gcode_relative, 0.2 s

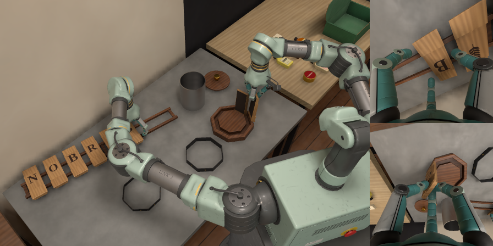R 501 -40 172, 0 -2 -100, 14 99 -2, 4, tips 0 -14 146, 5 5 144, -6 5 144. L 581 434 49, -2 -2 -100, -30 95 -1, 88, tips 0 53 146, 45 -26 147, -45 -26 147. Base. Camera -250 421 1131, 59 -14 -80, -28 -96 -3

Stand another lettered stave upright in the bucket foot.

T1 G91 G1 X1.6 Y8.1 Z-3.5 A-0.6 B0.0 C0.0 S0.0
T2 G91 G1 X0.4 Y0.7 Z-10.2 A0.2 B-0.2 C0.1 S80.7
T2 M100 (thumb) 0.0 -4.1 0.0
T2 M100 (index) -5.8 3.5 -0.5
T2 M100 (middle) 5.8 4.0 -0.5
